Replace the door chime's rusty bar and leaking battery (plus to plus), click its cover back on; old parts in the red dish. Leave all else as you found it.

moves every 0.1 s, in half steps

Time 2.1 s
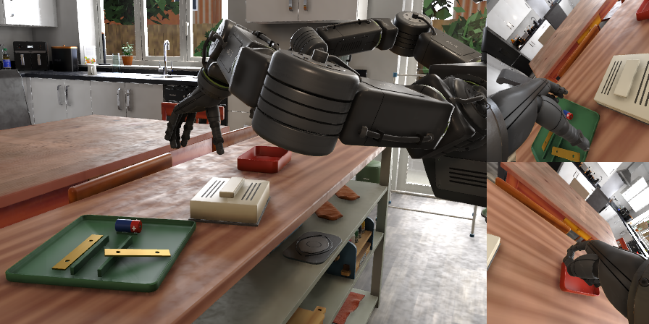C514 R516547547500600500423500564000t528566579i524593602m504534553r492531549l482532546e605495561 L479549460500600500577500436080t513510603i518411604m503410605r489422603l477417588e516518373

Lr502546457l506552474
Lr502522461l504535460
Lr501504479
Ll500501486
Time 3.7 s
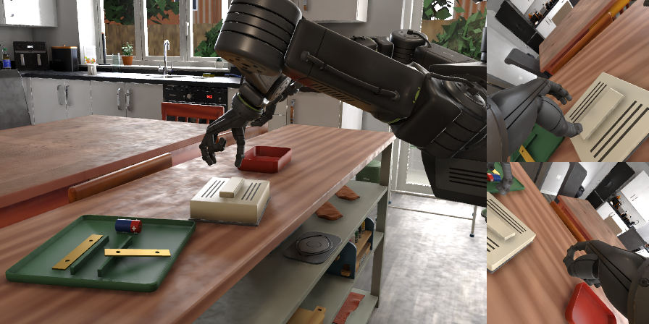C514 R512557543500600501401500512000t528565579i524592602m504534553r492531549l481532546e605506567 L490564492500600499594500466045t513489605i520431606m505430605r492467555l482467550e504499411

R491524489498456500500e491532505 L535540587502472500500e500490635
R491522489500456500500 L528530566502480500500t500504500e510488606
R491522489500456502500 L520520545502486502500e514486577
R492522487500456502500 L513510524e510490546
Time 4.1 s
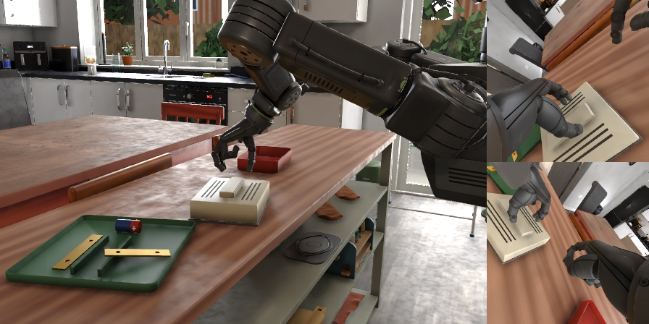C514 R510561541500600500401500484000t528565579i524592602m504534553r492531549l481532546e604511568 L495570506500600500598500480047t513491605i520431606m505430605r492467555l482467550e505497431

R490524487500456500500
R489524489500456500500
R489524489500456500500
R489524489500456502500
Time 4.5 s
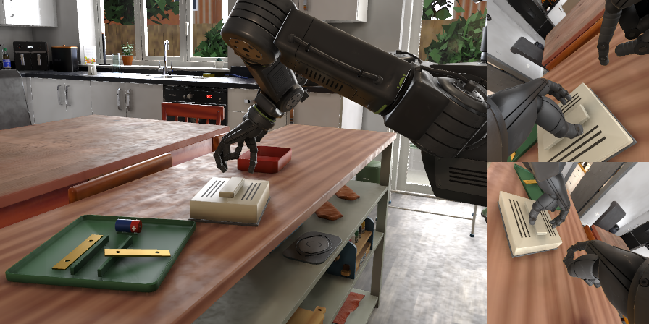C514 R507566539500600500409500458000t528565579i524592602m504534553r492531549l481532546e600519567 L496571507500600500598500481048t513491605i520431606m505430605r492467555l482467550e505496434

R491524489500456502500
R491524489500456500500
R491524489500456500500
R489524489500456500500
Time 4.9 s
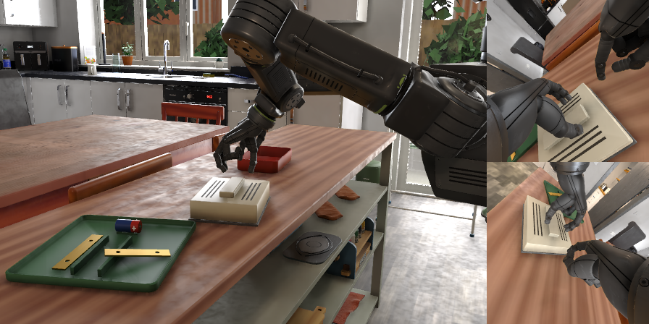C514 R505570537500600500424500434000t528565579i524592602m504534553r492531549l481532546e595527564 L496571507500600500598500481048t513491605i520431606m505430605r492467555l482467550e505496434

R489524489500456500500
R491522489502458500500
R493520489502464502500
R497512492500474502500
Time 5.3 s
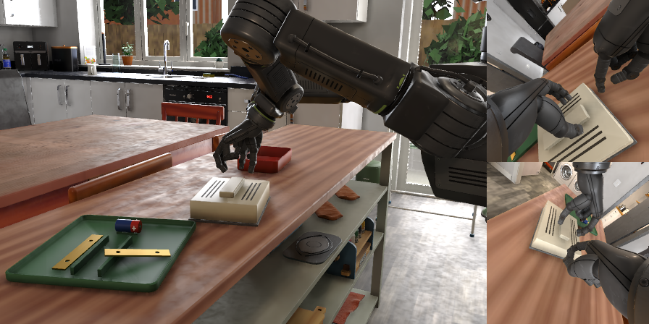C514 R503575536500600500444500417000t528565579i524592602m504534553r492531549l481532546e588532558 L496571507500600500598500481048t513491605i520431606m505430605r492467555l482467550e505496434

R501506496
hold
hold
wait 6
R504498501
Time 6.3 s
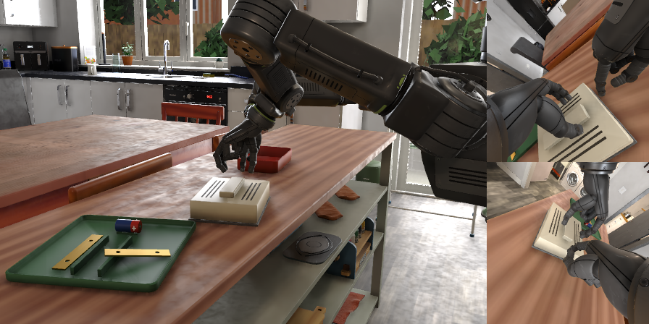C514 R503575535500600500449500414000t528565579i524592602m504534553r492531549l481532546e586532557 L496571507500600500598500481048t513491605i520431606m505430605r492467555l482467550e505496434

hold
hold
hold
R503508496 L502502500500498500500
R503520494e495506495 L502510500
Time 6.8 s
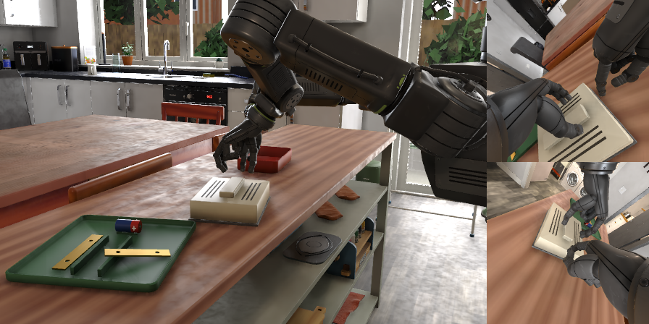C514 R503576535500600500449500414000t528565579i524592602m504534553r492531549l481532546e587533557 L496571507500600500598500481048t513491605i520431606m505430605r492467555l482467550e505496434

R503542494e497514496 L502522500
R503554492 L500532500
R501554490 L500532498
R501540490502500500500 L500522500t500497500i500502500m500503500
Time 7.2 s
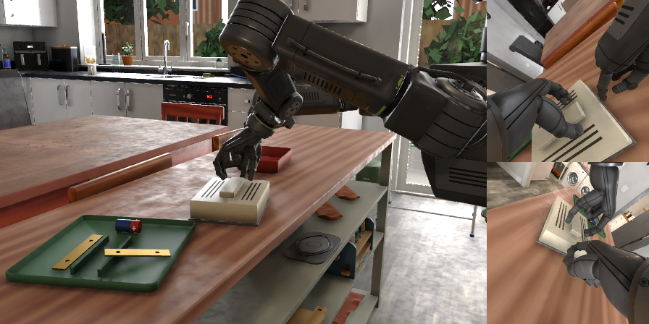C514 R503584534500600500449500414000t528565579i524592602m504534553r492531549l481532546e586536556 L495576507500600500598500482048t513491605i520431606m505430605r492467555l482467550e505499435

R501530492 Lt500495500i500504500m500505500
R503524494 Lt500495500i500504500m500505500
R502520498500500500500 Lt500495500i500505500m500505500
R502516498 Lt500496500i500505500m500505500
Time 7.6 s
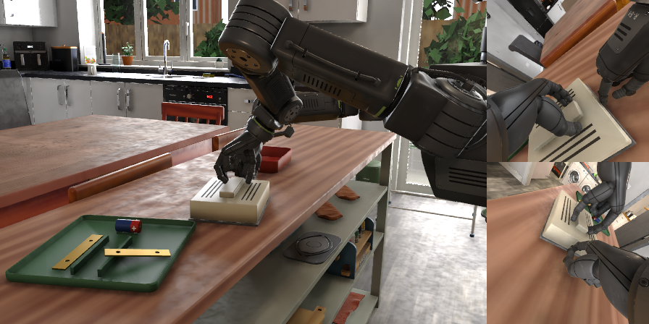C514 R503589533500600500449500414000t528565579i524593602m504534553r492531549l481532546e586539556 L495577507500600500598500482038t513486605i520435606m505435605r492467555l482467550e504499436

R502514498 L502500498t500496500i500505500m500505500
L500500498500500498500t500496500i500506500m500505500
Ri500498501 Lt500496500i500501500m500500499
Ri500497501 Lt500496500
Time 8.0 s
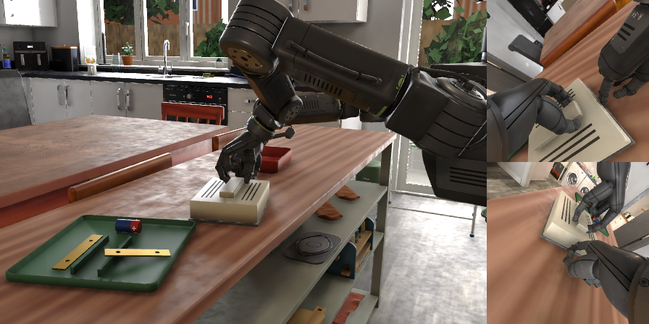C514 R503589533499600498449498414000t528565579i524594601m504534553r492531549l481532546e586539556 L495577507500600500598500482030t513482605i520439606m505439606r492467555l482467550e504499436

Lt500495500m500499500
Ri500497501 Lt500495500
Ri500496501 Lt500492498i500506499m500504499
Lt502477491i499515496m500513495r500499498l500500498
Ri500496502 Lt504463482i498522493m499520492r500500497
Ri500496502 L500500500t505461479i497523492m499520492
Lt505461479i497523492m499520492r500500498l501500498
Ri500495502 Lt505461479r500500498
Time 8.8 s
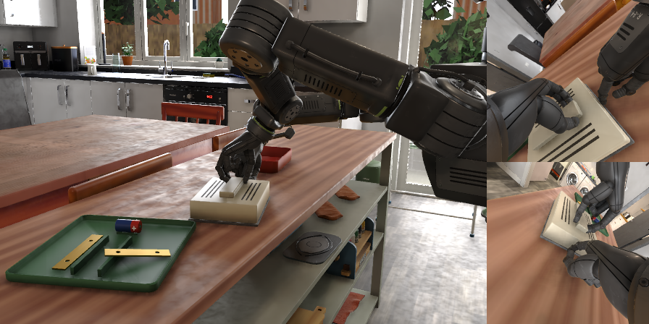C514 R503589533499600498449498414000t528565579i524593601m504534553r492531549l481532546e586540556 L496577507500600500598500482025t513477604i520440605m505440604r492467552l482467547e504500436

Lr500500498l501500498
Lr500500498l500500498
L498500498
Lr500500498l500500498
Ri500495502
hold
Ri500494502
Lr500499499l500499499
L498498500
Ri499494502 L498492500
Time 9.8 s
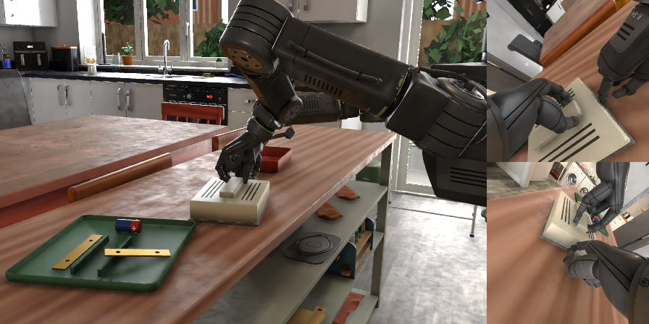C514 R503589533499600498449498414000t528565579i524593602m504534553r492531549l481532546e586540556 L496577507500600500598500482025t513478604i520440605m505440605r492466548l482466543e504500436

Ri499493502 L498488500
L498484498r500499499l500499499
L500482498
hold
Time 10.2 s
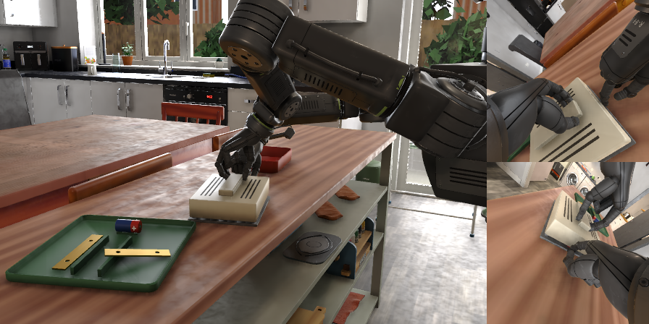C514 R503589533499600498449498414000t528565579i524593601m504534553r492531549l481532546e586540556 L495575507500600500598500482025t513478604i520440605m505440605r492465547l482465543e504499435

Ri500493503 L500496500
Ri500493503 Lr499499500
hold
R502512498
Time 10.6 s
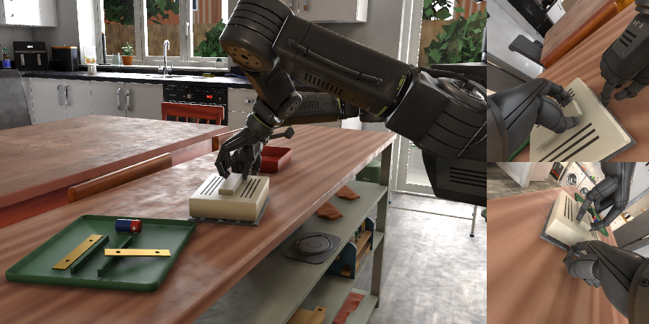C514 R503589533499600498449497414000t528565579i524593602m504534553r492531549l481532546e586540556 L495575507500600500598500482025t513478604i520440605m505440605r491464547l482465542e504499435

R502508498 L500496500496500501500
R500498498 L500492500488500502500
R501484504 L502484500481500504500e518476533
R504464515 L504476501475500505500e530462544
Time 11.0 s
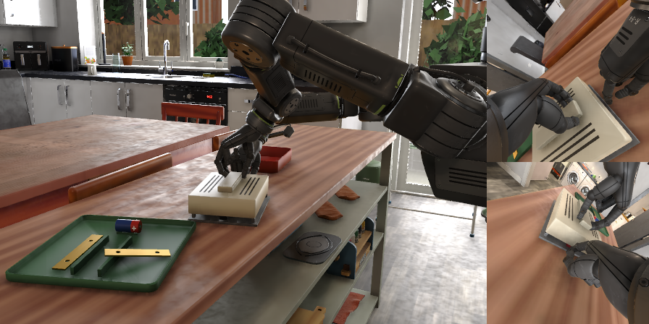C514 R502588534500600499449499414000t528565579i524587604m504534553r492531549l481532546e586539555 L495573507499600492598499482025t513478604i520440605m505440605r491464547l482465542e506497437

R507446525i500498500 L504466501477500505500e537452541
R510436532i500504498 L504456501483500504500e537450527
R510440532i500506498 L502454500e529458512
R507456525 L502462498e518472502
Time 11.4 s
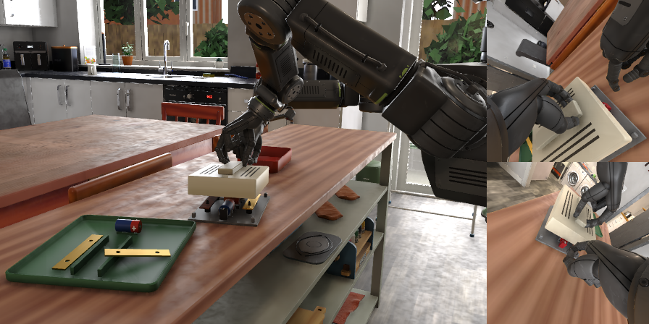C514 R504577539500600500449500414000t528565579i524591603m504534553r492531549l481532546e587533557 L495566507497599483598500482025t513477604i520440605m505440605r491464547l482465542e512488442

R506474515 L502476498
hold
hold
R502498498 L502498500
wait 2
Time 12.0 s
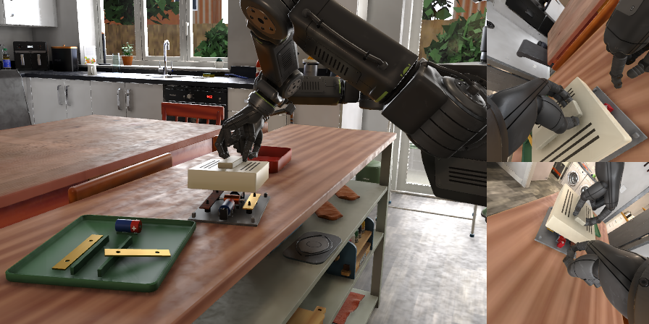C514 R504575541500600500449500414000t528565579i524592602m504534553r492531549l481532546e587532557 L495564507497599483598500482025t513477604i520440605m505440605r491464547l482465542e513486442

hold
hold
hold
L504498499
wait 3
L494496501
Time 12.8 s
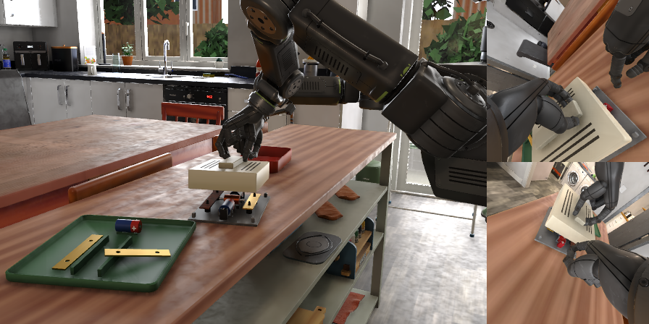C514 R504575541500600500449500414000t528565579i524592602m504534553r492531549l481532546e587532557 L495564507497599483598500482025t513477604i520440605m505440605r491464547l482465542e513486442

L481494504502500500500
L461490507
L442486512504500501500
L419484518506500501500
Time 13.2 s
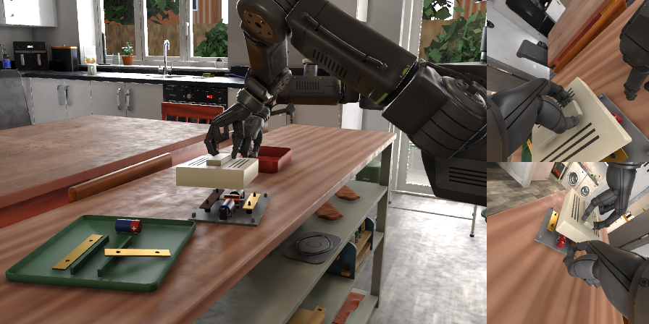C514 R504575541500600500449500414000t528565579i524592602m504534553r492531549l481532546e587532557 L487562509498599485598500482025t513477604i520440605m505440605r491464547l482465542e512488441

L403486519508500499500e486526502
L392490520508500499500
L390494522508500501500e478546511
L396502521508500501500e474558517
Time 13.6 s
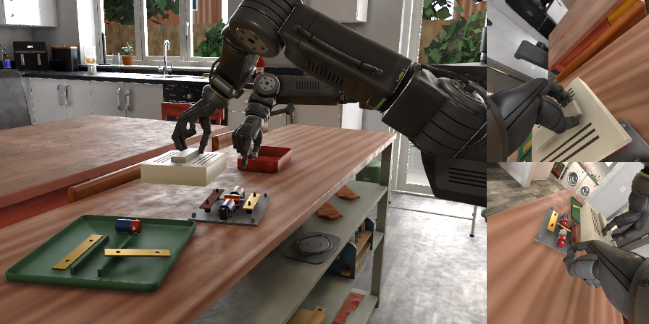C514 R504575541500600500449500414000t528565579i524592602m504534553r492531549l481532546e587532557 L468561513499599489598499482025t513477604i520440605m505440605r491464547l482465542e508493441

L405516520508500501500e475564521
L421536516e477572523
L438556512504500501500e481574524
L457566508504500501500e483570522
